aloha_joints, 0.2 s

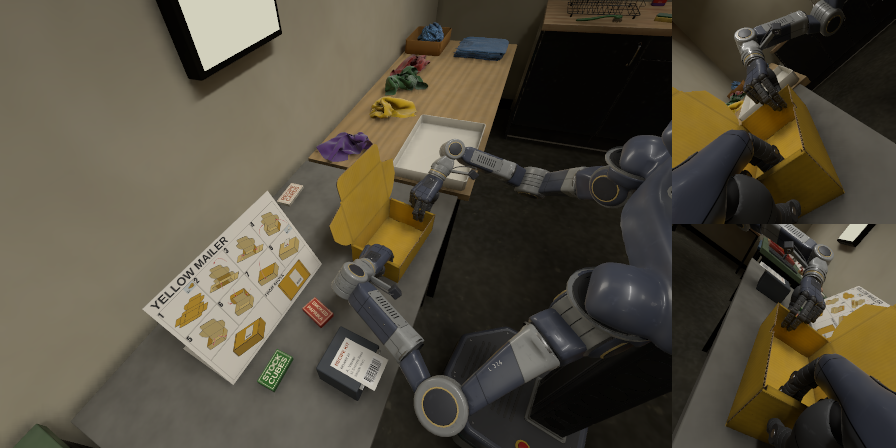R joints 38 54 -56 78 90 -81 -57, 514 -91 52, 3 25 -97, 12 96 25, 10, tips 19 36 121, 22 60 125, 7 63 124, -10 40 58, -21 40 54. L joints 53 67 -77 74 116 -73 -73, 515 161 49, 5 -32 -95, -9 94 -32, 15, tips 15 -33 125, 24 -62 126, 7 -63 126, -10 -39 66, -22 -40 59. Torso joints 477. Base. Camera 250 651 834, 46 -52 -72, -80 -59 -8
[0.919, 1.164, -1.347, 1.287, 2.024, -1.282, -1.278, 0.15, 0.015, -0.033, 0.125, 0.024, -0.062, 0.126, 0.007, -0.063, 0.126, -0.010, -0.039, 0.066, -0.022, -0.040, 0.059, 0.669, 0.940, -0.979, 1.369, 1.566, -1.421, -1.002, 0.11, 0.019, 0.036, 0.121, 0.022, 0.060, 0.125, 0.007, 0.063, 0.124, -0.010, 0.040, 0.058, -0.021, 0.040, 0.054, 0.477, 0.000, 0.000, 0.000]

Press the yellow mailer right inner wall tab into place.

[0.888, 1.164, -1.365, 1.245, 2.016, -1.296, -1.276, 0.00, 0.015, -0.033, 0.125, 0.024, -0.059, 0.125, 0.006, -0.056, 0.123, -0.010, -0.042, 0.071, -0.022, -0.039, 0.059, 0.628, 0.969, -0.964, 1.234, 1.654, -1.505, -1.172, 0.00, 0.018, 0.054, 0.113, 0.020, 0.037, 0.115, 0.005, 0.048, 0.117, -0.010, 0.041, 0.057, -0.021, 0.041, 0.052, 0.476, 0.000, 0.000, 0.000]
